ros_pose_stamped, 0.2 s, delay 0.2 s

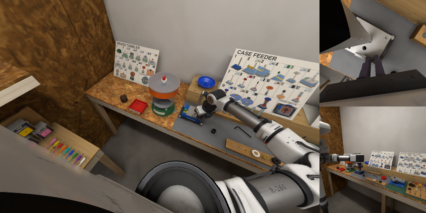R 731 -52 59, 16 11 -98, 58 -81 0, 13. Base. Camera 242 28 668, 60 24 -77, 37 -93 0
pose: {position: {x: 0.7309, y: -0.0517, z: 0.0590}, orientation: {x: -0.947, y: -0.306, z: -0.091, w: 0.027}}
gripper: {position: 0.0129}
base: {forward: 0.0000, left: 0.0000, turn_left: 0.000}

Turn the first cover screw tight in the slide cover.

pose: {position: {x: 0.7297, y: -0.0502, z: 0.0595}, orientation: {x: -0.724, y: -0.683, z: -0.072, w: 0.061}}
base: {forward: 0.0000, left: -0.0001, turn_left: 0.000}
